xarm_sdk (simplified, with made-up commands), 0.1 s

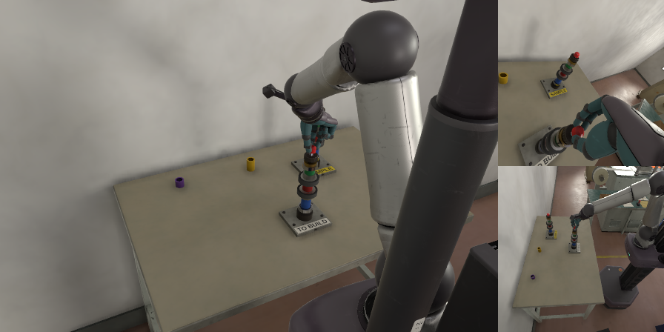R 564 -91 1017, 0 0 -100, 57 -82 0, 13, tips 15 34 124, 24 61 125, 6 63 125, -10 43 56, -22 42 51. Camera -259 401 1605, 77 -29 -57, -35 -94 1
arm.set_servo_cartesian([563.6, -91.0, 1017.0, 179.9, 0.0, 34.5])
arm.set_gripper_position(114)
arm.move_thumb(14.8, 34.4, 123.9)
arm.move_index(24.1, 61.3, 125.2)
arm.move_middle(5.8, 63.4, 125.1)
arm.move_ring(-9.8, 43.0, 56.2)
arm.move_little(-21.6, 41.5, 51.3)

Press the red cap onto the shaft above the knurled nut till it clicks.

arm.set_servo_cartesian([564.0, -93.6, 1017.4, 179.9, 0.1, 34.4])
arm.set_gripper_position(0)
arm.move_thumb(15.5, 46.2, 120.1)
arm.move_index(22.5, 56.6, 123.5)
arm.move_middle(6.3, 55.7, 122.3)
arm.move_ring(-9.9, 43.2, 56.1)
arm.move_little(-21.1, 41.1, 51.6)
